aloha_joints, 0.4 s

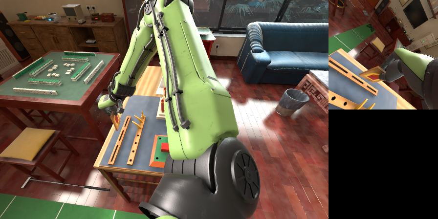R joints -48 134 109 -15 108, 515 -362 216, 10 -23 -97, 93 38 1, 3, tips 14 37 125, 25 53 127, 6 56 126, -10 41 61. Torso joints 801. Base. Head -62 46. Camera 71 -71 720, 34 -61 -72, -88 -48 -1
[-0.845, 2.333, 1.894, -0.261, 1.877, 0.03, 0.014, 0.037, 0.125, 0.025, 0.053, 0.127, 0.006, 0.056, 0.126, -0.010, 0.041, 0.061, 0.801, 0.000, 0.000, 0.000, -1.073, 0.804]

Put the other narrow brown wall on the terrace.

[-0.841, 2.328, 1.898, -0.263, 1.872, 0.00, 0.017, 0.046, 0.123, 0.024, 0.048, 0.125, 0.006, 0.053, 0.125, -0.010, 0.041, 0.061, 0.801, -0.002, 0.000, 0.005, -1.073, 0.804]
